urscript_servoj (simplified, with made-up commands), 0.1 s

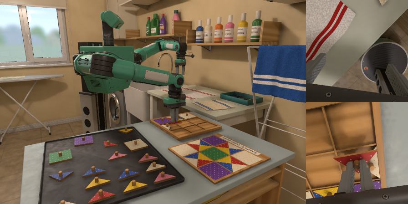R joints 95 34 -106 96 -88 76 92, 606 -151 64, 0 -1 -100, -51 -86 1, 11. L joints -9 105 17 127 106 -87 40, 406 412 222, 0 0 -100, 0 -100 0, 110. Torso joints 641. Base. Camera 1021 -1093 439, -48 84 -26, 87 50 -1
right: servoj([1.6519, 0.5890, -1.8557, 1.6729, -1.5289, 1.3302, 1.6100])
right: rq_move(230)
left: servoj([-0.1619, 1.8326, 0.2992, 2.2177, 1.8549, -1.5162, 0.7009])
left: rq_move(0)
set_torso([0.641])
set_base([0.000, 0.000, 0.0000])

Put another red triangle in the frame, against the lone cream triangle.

right: servoj([1.6401, 0.5844, -1.8599, 1.6677, -1.5383, 1.3206, 1.6113])
right: rq_move(255)
left: servoj([-0.1629, 1.8336, 0.2997, 2.2173, 1.8553, -1.5156, 0.7007])
set_base([0.000, 0.000, 0.0004])
